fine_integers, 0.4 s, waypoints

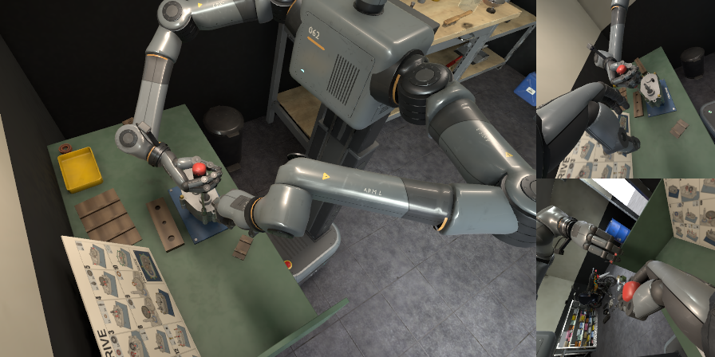R 452 -11 1147, -88 48 0, 44 82 -37, 0, tips 16 41 122, 24 50 124, 6 52 123, -14 60 121. L 491 140 1164, 0 -1 -100, -22 97 -1, 58, tips 16 -9 124, 27 -84 125, 6 -84 125, -13 -40 67. Base. Camera 698 393 1807, -42 -39 -82, -77 62 10
45184,-1102,114657,-6666,-14270,-927,0,1633,4094,12176,2378,5044,12410,560,5238,12296,-1371,5969,12078,49149,14021,116425,-3549,31205,-113,5766,1644,-940,12351,2689,-8352,12492,560,-8361,12468,-1311,-4034,6694,0,0,0

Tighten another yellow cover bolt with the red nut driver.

45346,-893,114530,-7107,-14067,-1401,0,1826,4711,12032,2380,4571,12246,560,5264,12271,-1366,5814,12087,49174,14034,116419,-3550,31207,-114,5816,1652,-911,12350,2743,-8368,12494,560,-8382,12471,-1315,-4034,6704,-3,-3,-3
